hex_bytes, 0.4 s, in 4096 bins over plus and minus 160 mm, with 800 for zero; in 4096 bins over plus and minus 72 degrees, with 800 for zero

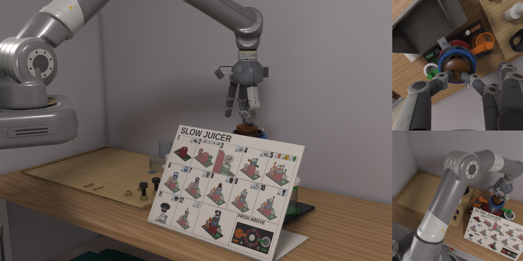R 151 316 1542, 0 100 0, -24 0 97, 13, tips 0 -20 175, 30 100 175, 0 16 177, -30 95 177. Base. Camera 595, 0 22 97, 100 2 0

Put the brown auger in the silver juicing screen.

8007F9879800800800FFF800800800800800800800800800800800800800800800
